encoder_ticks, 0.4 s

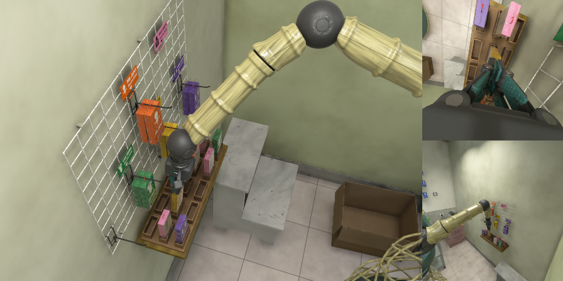R joints 112 18 29 78 126 44 139, 910 -198 185, 12 -2 -99, 97 -23 12, 1. Torso joints 781. Base. Camera 740 496 1301, 5 -62 -78, -100 -8 0
3327,2255,2383,2934,3480,2549,3630,1,781,0,0,2048

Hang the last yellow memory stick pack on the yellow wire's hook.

3351,2302,2436,2989,3435,2610,3365,0,781,0,0,2048
